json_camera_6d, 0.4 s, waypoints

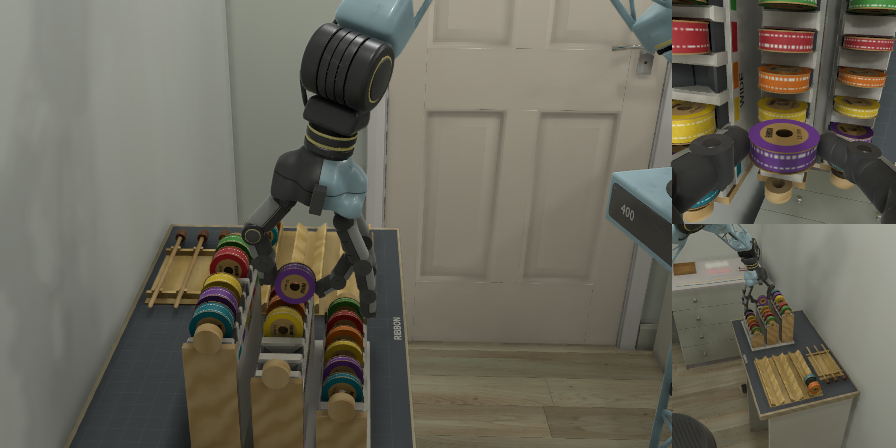R -49 65 1041, -22 87 45, 97 22 7, 47, tips 0 -36 176, 30 95 176, 0 34 178, -30 95 177. Base. Camera 727, 0 -90 -44
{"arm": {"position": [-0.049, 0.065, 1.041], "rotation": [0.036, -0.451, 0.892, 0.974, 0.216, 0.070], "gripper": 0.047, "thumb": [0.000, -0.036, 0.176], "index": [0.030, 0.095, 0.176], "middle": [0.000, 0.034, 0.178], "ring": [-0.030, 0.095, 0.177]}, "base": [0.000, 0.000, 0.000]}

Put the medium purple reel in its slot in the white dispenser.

{"arm": {"position": [-0.058, 0.108, 1.022], "rotation": [0.035, -0.448, 0.893, 0.969, 0.234, 0.079], "gripper": 0.031, "thumb": [0.000, -0.029, 0.174], "index": [0.030, 0.095, 0.176], "middle": [0.000, 0.022, 0.175], "ring": [-0.030, 0.094, 0.177]}, "base": [0.000, 0.000, 0.000]}
